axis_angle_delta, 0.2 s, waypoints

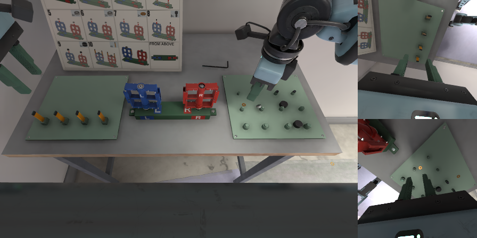R 482 -200 81, 0 1 -100, 88 -47 0, 28. L 448 324 165, 0 1 -100, -100 0 0, 45. Base. Head 0 60. Camera 190 0 441, 50 0 -87, 0 -100 0

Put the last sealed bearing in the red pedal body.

right position: 0.1 -2.9 -3.0; rotation: 0.00 0.00 -1.00 9.0
left position: 0.0 0.0 0.0
head: 0.1 -0.1
